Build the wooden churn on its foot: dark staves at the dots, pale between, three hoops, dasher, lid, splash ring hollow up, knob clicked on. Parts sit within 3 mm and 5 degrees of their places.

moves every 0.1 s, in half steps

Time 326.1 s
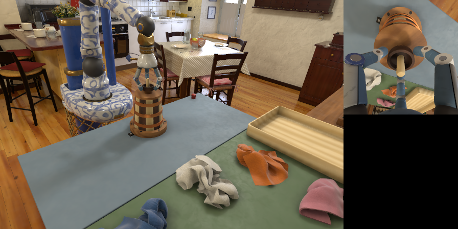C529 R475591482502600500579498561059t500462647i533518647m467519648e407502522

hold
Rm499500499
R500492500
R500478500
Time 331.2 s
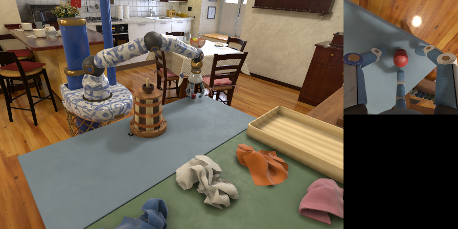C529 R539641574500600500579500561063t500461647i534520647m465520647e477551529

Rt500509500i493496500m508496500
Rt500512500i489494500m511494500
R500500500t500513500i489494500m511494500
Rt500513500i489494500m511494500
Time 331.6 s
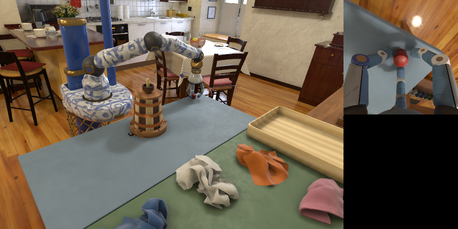C529 R539641574500600500579500561038t500474647i524514647m476514647e477551529

Rt500511500i489494500m511494500
Rt500509497i489493496m511493496
Rt500519490i475485485m524486485
Rt500530480i464479470m536479470
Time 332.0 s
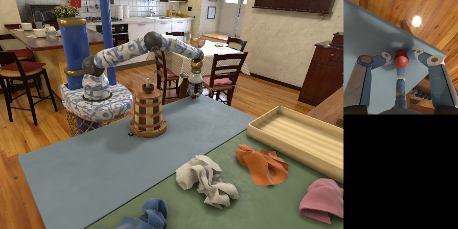C529 R539641574500600500579500561025t500480646i519511647m482510646e477551529

Rt500531480i463479469m536479470
Rt500531480i462478468m537479470
Rm537479470
hold
R500496500
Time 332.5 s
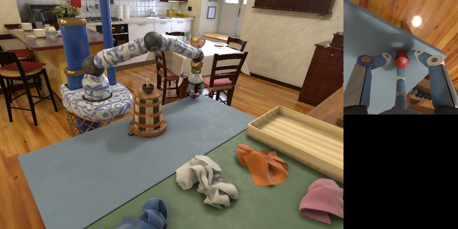C529 R539641574500600500579500561024t500482645i518511646m482510646e477551529

R500476500
R496454494
R481444471e478460468
R465444446e465446444
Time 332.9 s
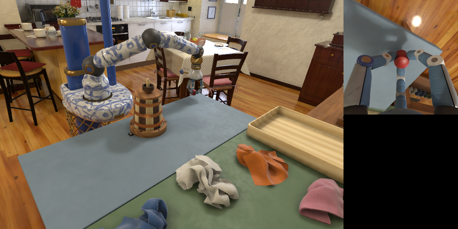C529 R538633572500600500579500561024t500482645i518511646m482510646e474546526

R455446427
R450448422
R449450421
R449452421
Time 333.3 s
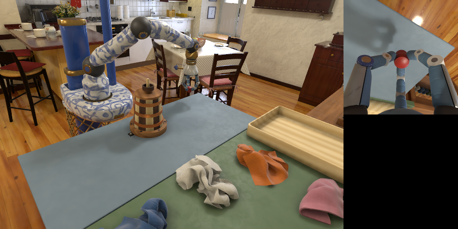C529 R528621556501600501579499561024t500482645i518511646m482510646e463532513

R449452421
R449452421
R447450418e429456461
R449450421e427460466
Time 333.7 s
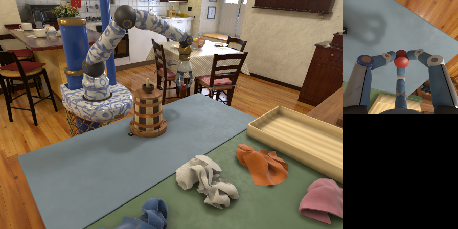C529 R519612541501600501579499561024t500482645i518511646m482510646e448521504

R449450421e426462474
R450452422
R449452419
R449452421
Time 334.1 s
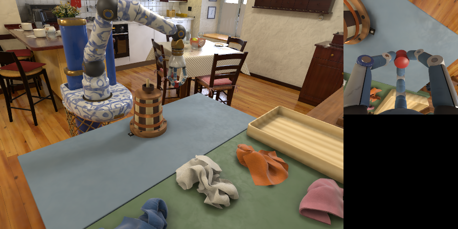C529 R508602524501600501579499561024t500482645i518511646m482510646e431513501

R449450421
R449450421
R449450421e439480514
R450452423e446484514
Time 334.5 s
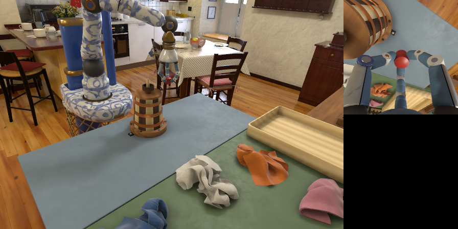C529 R496590505501600501579499561024t500482645i518511646m482510646e416507503

R450452422i463477468m537480470
R450452422
R451452426
R455456432
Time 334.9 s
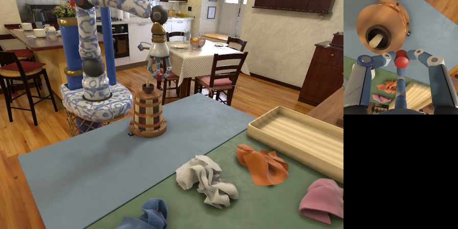C529 R486579488501600501579499561024t500482645i518511646m483511645e407504508

R465466446
R475478463
R488488481
hold
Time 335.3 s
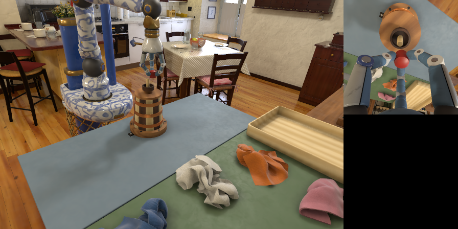C529 R480574480501600501579499561024t500482645i518511646m483511645e404503510

hold
hold
R488504504501500503500
R476506508500500504500
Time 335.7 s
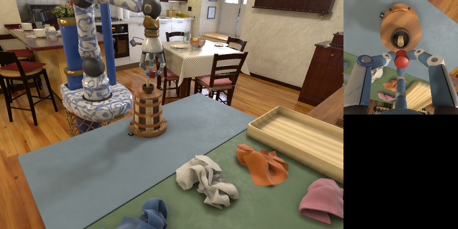C529 R479574480500600501579499561024t500482645i518511646m483511645e404503511

R475508510499500504500i462477467e497492535
R480512507499500504500
R489514502
R495512502
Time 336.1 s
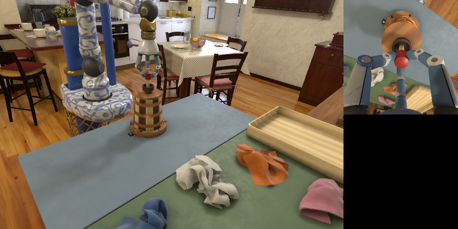C529 R475577481498600500579502561024t500482645i518511646m483511645e404502517

R499506502
hold
hold
hold
R500504500
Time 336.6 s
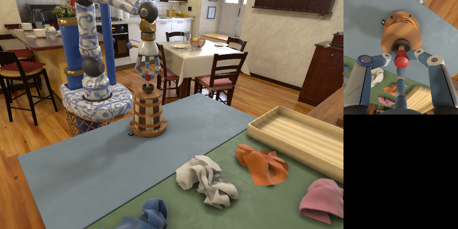C529 R475577481498600500579502561024t500482645i518511646m483511645e404502517

R500508500
R500508500
R500506500
R500506500
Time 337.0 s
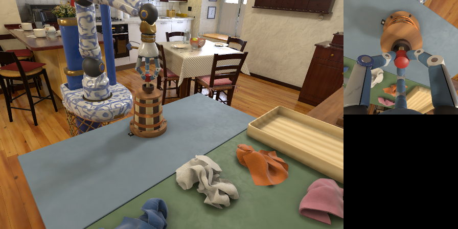C529 R475579481498600500579502561024t500482645i518510646m483510645e404502516

R501508498
R501510498
R500514500
R500516500
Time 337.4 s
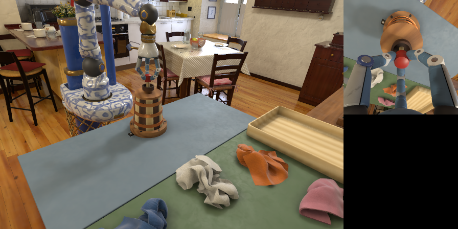C529 R475579481498600500579502561023t500482645i518510645m483510645e404502515

Rt500530480i462479469m536479470
R500514500
R500514500
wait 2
R500508500t500516492i478488488m520488489
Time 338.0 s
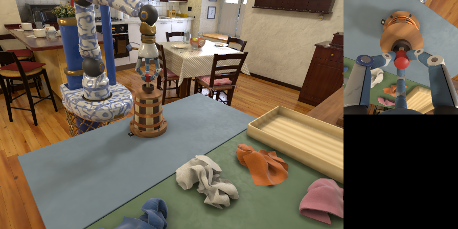C529 R475580481498600500579502561023t500482645i518510645m483510644e404502515

R500502500t500499500i499500500m501500500
R500502500i501500500m499500500
Rt500499500i501501500m499501500
Rt500499500m499501500
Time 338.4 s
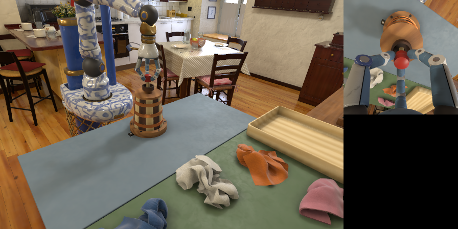C529 R475580481498600500579502561029t500479645i521511646m481511645e404502515

Rt500498500i501501500m499501500
Rt500497500i502501500m498502500
Rm498501500
Rt500497500i502501500
Rt500497501i502501500m498501501e509498516
Rt500497501i502501500m497501501e517498530
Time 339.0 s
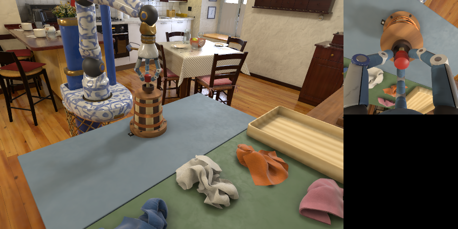C529 R475580481497600501579502561035t500474646i523513646m478513646e405502517

Ri501501500e515498529
R500498500
Rt500499500e507498515
hold
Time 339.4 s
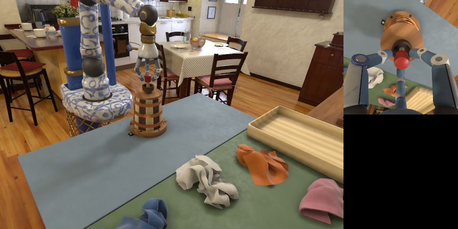C529 R475580481497600500579502561038t500473646i524513646m477513646e407501521

R501498503
R498498499t500498500i502501500m498502500
R500482500t500492500i507504500m493504500
R500460500t500487500i511507500m488507500
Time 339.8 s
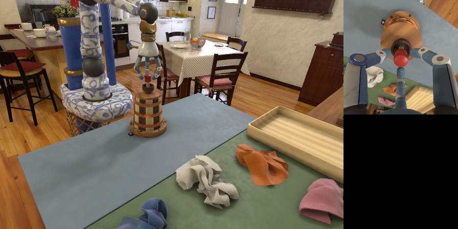C529 R475577481497600500579502561047t500468646i527515646m473516646e407501522

R490438505t500483500i515509500m485508500
R477428511t500482500i516510500m484509500e491496546
R451440522t500482500i517510500m484510500e481498568
R426460532t500482500i517510500m483510500e473502590
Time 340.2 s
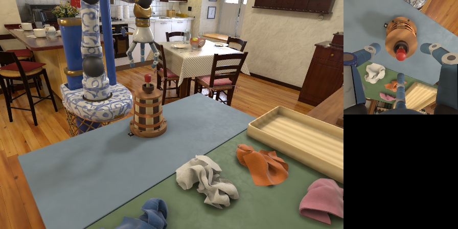C529 R467564484498600500579502561090t500446647i546527647m455526647e405501532

R414474536t500482500i517509500m483510500
R416480535t500482500i516509500m483509500
R433486526502500501500t500481500i516509500m484509500
R452490518t500485500i512507500m487507500
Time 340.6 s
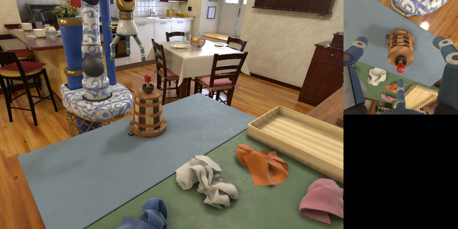C529 R452560491499600500579501561138t500422647i566538647m434538647e400503551

R475496510t500493500
R490498503t500498500
hold
R500500500
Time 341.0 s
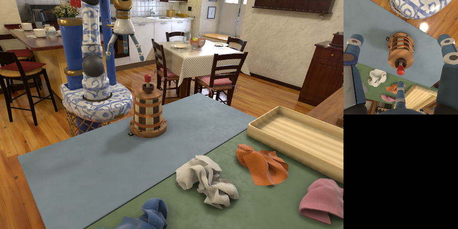C529 R449559492498600501579501561142t500418647i571541647m429541647e399504554

hold
hold
hold
hold
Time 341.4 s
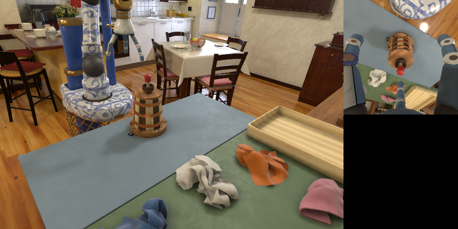C529 R449560492498600501579501561142t500418647i571541647m429541647e399504554

hold
hold
hold
hold
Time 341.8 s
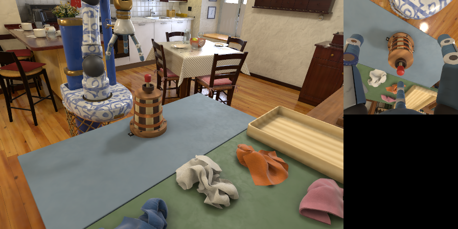C529 R449560492498600501579501561142t500418647i571541647m429541647e399504554

done
